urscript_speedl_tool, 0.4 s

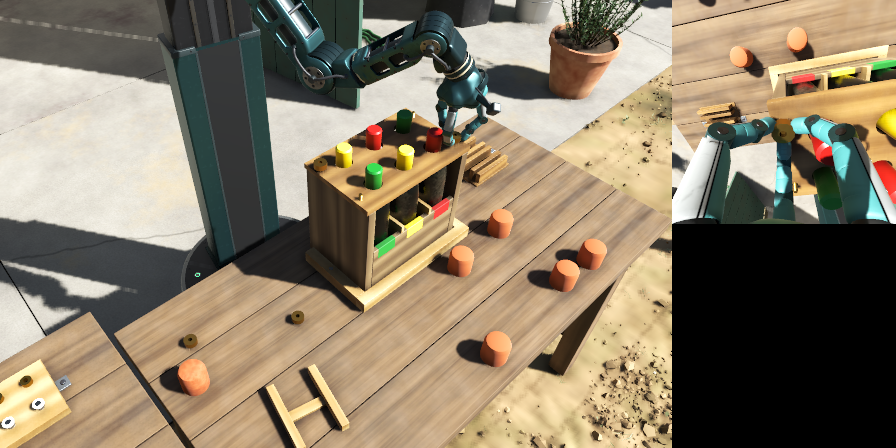R 250 747 988, 0 100 0, -100 0 -3, 20, tips 0 -20 151, 16 9 150, -15 8 150. Base. Camera 1037, 0 72 70, 100 0 0

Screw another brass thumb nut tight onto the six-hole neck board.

speedl(in_tool([0.000, 0.000, 0.000, 0.01, 0.01, 0.03]), a=5)
rq_move(244)
set_thumb([0.000, -0.048, 0.026])
set_index([0.058, 0.034, 0.040])
set_middle([-0.058, 0.034, 0.043])
set_base([0.000, 0.000, 0.000])
